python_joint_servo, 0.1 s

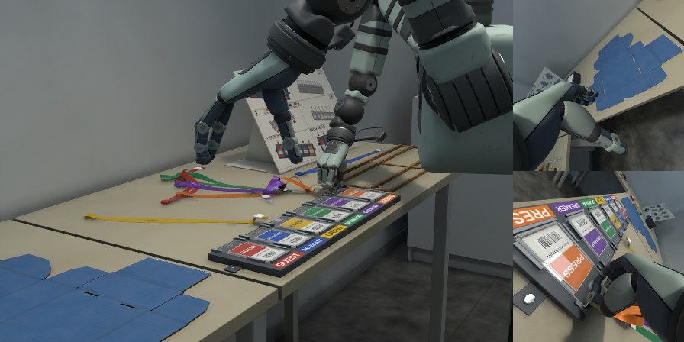R joints 147 46 -34 129 -22 -16 -117, 298 -306 12, 0 0 -100, 37 93 0, 0, tips 14 33 87, 17 42 88, 5 37 60, -8 34 53. L joints 154 2 -86 120 -71 -21 -35, 325 458 270, 0 0 -100, -100 0 0, 81, tips 13 10 103, 18 -89 104, 3 -90 105, -11 -90 102. Torso joints 665. Base. Camera 173 1155 427, 20 -95 -24, -98 -20 -2
right.servo_j([2.560, 0.796, -0.590, 2.246, -0.377, -0.285, -2.045])
right.gripper.move(0.000)
right.move_thumb(0.014, 0.033, 0.087)
right.move_index(0.017, 0.042, 0.088)
right.move_middle(0.005, 0.037, 0.060)
right.move_ring(-0.008, 0.034, 0.053)
left.servo_j([2.695, 0.039, -1.494, 2.101, -1.237, -0.362, -0.611])
left.gripper.move(0.081)
left.move_thumb(0.013, 0.010, 0.103)
left.move_index(0.018, -0.089, 0.104)
left.move_middle(0.003, -0.090, 0.105)
left.move_ring(-0.011, -0.090, 0.102)
torso.move(0.665)
base.move(0.000, 0.000, 0.000)

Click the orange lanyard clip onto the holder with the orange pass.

right.servo_j([2.516, 0.824, -0.565, 2.224, -0.369, -0.276, -2.056])
right.move_thumb(0.019, 0.056, 0.075)
right.move_index(0.021, 0.023, 0.075)
right.move_middle(0.005, 0.037, 0.056)
right.move_ring(-0.008, 0.034, 0.050)
left.servo_j([2.696, 0.032, -1.492, 2.097, -1.237, -0.366, -0.601])
torso.move(0.663)
